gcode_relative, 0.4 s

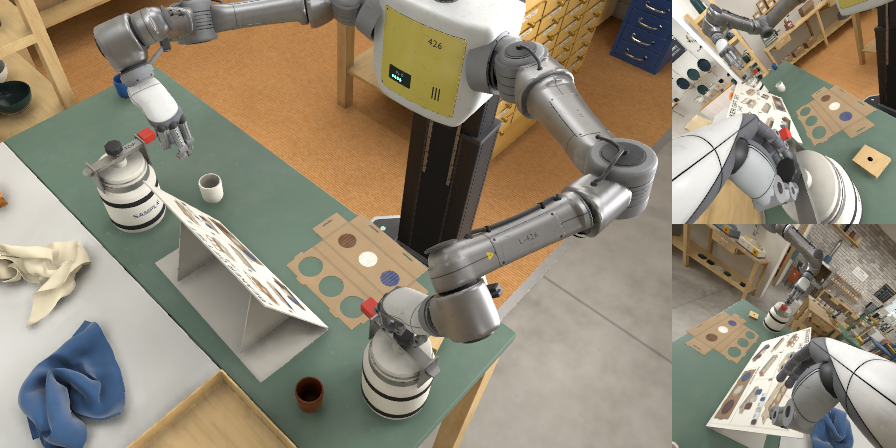R 650 -243 1184, 0 1 -100, 18 98 1, 35, tips 14 26 134, 25 77 136, 7 76 136, -11 43 71. L 653 360 1102, 1 1 -100, 5 100 1, 31, tips 14 -25 134, 26 -72 136, 6 -73 136, -11 -46 60. Base. Camera 1134 614 2046, -48 -42 -77, -65 76 0

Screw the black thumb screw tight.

T1 G91 G1 X0.0 Y-0.3 Z-0.1 A0.0 B0.0 C0.0 S34.6
T2 G91 G1 X-0.6 Y0.5 Z-1.0 A-0.3 B-0.4 C-48.2 S16.3
T2 M100 (thumb) -1.0 -0.3 0.0
T2 M100 (middle) -0.5 1.4 -0.8
M100 (base) -0.1 0.1 0.1
